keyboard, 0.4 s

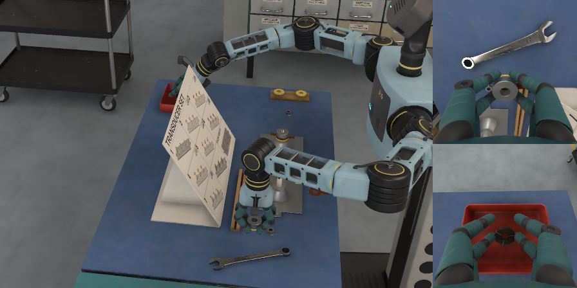R -119 1127 1896, -65 76 8, 13 0 99, 30, tips 18 -23 131, 19 23 131, -19 24 131, -19 -24 131. L 116 1091 1186, 0 100 0, -99 0 12, 12, tips 19 14 129, 19 -14 130, -19 -16 130, -19 16 130. Base. Camera 1164, 1 58 82, 100 -2 0

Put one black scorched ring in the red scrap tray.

R> z17 thumb 0 -8 0 index 0 9 0 middle 0 10 1 ring 0 -11 2 L> x12
